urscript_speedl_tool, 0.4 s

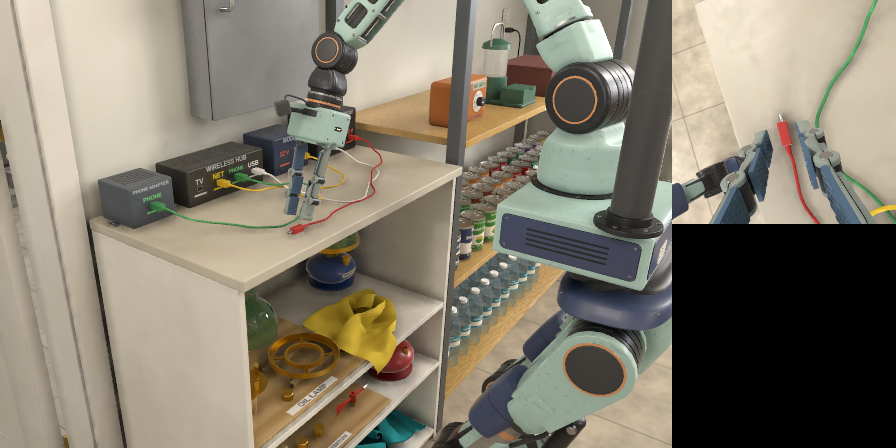R -67 415 1076, -23 94 -25, -74 0 67, 29. Base. Camera 1315, 0 39 92, 100 0 0

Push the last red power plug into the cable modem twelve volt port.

speedl(in_tool([-0.016, 0.000, 0.047, 0.01, 0.00, -0.02]), a=5)
rq_move(253)
set_base([0.000, 0.000, 0.000])
